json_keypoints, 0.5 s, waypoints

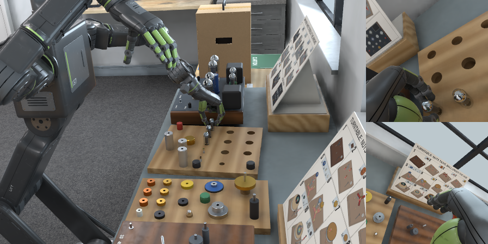R 422 -338 453, 0 0 -100, 97 -26 0, 96, tips 15 -12 123, 21 106 124, 4 106 125, -13 107 122, -28 104 102. L 500 180 53, 1 -1 -100, -99 -14 -1, 19, tips 15 -30 125, 23 -64 126, 6 -64 126, -10 -40 66, -22 -39 60. Base. Camera 650 -1253 735, -16 89 -42, 99 14 -7
{"right": {"points": [422.3, -338.0, 572.6, 365.9, -323.0, 452.8, 478.0, -353.0, 452.4], "thumb": [15.0, -12.0, 123.1], "index": [21.1, 105.6, 124.2], "middle": [4.0, 106.3, 125.3], "ring": [-12.5, 106.7, 121.6], "little": [-28.1, 104.4, 102.2]}, "left": {"points": [498.3, 180.8, 172.6, 480.4, 176.8, 52.5, 518.6, 182.2, 52.8], "thumb": [15.1, -30.1, 124.7], "index": [23.5, -63.8, 125.5], "middle": [6.4, -63.6, 125.5], "ring": [-10.0, -40.2, 66.4], "little": [-21.6, -39.2, 59.6]}, "base": [0.0, 0.0, 0.000]}

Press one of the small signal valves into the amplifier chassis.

{"right": {"points": [422.4, -338.0, 572.6, 366.0, -322.9, 452.8, 478.1, -353.0, 452.4]}, "left": {"points": [498.2, 180.9, 172.9, 489.3, 178.2, 52.9, 509.5, 181.0, 53.0], "thumb": [16.4, -47.4, 119.6], "index": [22.7, -55.0, 123.2], "middle": [5.9, -54.7, 122.4], "ring": [-10.0, -40.2, 64.0], "little": [-20.6, -39.2, 57.6]}, "base": [-0.1, 0.1, 0.000]}
